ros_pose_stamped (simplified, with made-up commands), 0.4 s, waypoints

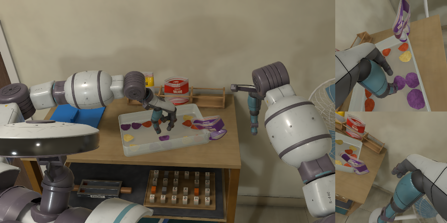R 741 -372 227, 0 0 -100, 98 20 0, 119, tips 21 -14 152, 30 130 154, 6 130 155. L 777 -10 59, -6 4 -100, -77 64 7, 13, tips 21 -34 153, 23 -82 155, 9 -54 92. Camera -256 -485 947, 75 33 -58, 38 -93 -4
right_pose: {position: {x: 0.7408, y: -0.3724, z: 0.2274}, orientation: {x: 0.632, y: 0.775, z: -0.001, w: 0.002}}
right_gripper: {position: 0.1190}
right_thumb: {thumb_x: 0.0214, thumb_y: -0.0136, thumb_z: 0.1519}
right_index: {index_x: 0.0299, index_y: 0.1296, index_z: 0.1536}
right_middle: {middle_x: 0.0058, middle_y: 0.1303, middle_z: 0.1545}
left_pose: {position: {x: 0.7768, y: -0.0098, z: 0.0587}, orientation: {x: 0.423, y: -0.905, z: -0.032, w: 0.016}}
left_gripper: {position: 0.0133}
left_thumb: {thumb_x: 0.0211, thumb_y: -0.0343, thumb_z: 0.1535}
left_index: {index_x: 0.0230, index_y: -0.0816, index_z: 0.1546}
left_middle: {middle_x: 0.0088, middle_y: -0.0544, middle_z: 0.0924}

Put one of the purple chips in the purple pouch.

right_pose: {position: {x: 0.7404, y: -0.3731, z: 0.2275}, orientation: {x: 0.632, y: 0.775, z: -0.001, w: 0.002}}
right_thumb: {thumb_x: 0.0212, thumb_y: -0.0135, thumb_z: 0.1519}
right_index: {index_x: 0.0300, index_y: 0.1295, index_z: 0.1536}
right_middle: {middle_x: 0.0057, middle_y: 0.1302, middle_z: 0.1545}
left_pose: {position: {x: 0.7795, y: -0.0175, z: 0.0202}, orientation: {x: 0.423, y: -0.906, z: -0.031, w: 0.017}}
left_gripper: {position: 0.0125}
left_thumb: {thumb_x: 0.0212, thumb_y: -0.0345, thumb_z: 0.1534}
left_index: {index_x: 0.0223, index_y: -0.0820, index_z: 0.1549}
left_middle: {middle_x: 0.0087, middle_y: -0.0545, middle_z: 0.0916}
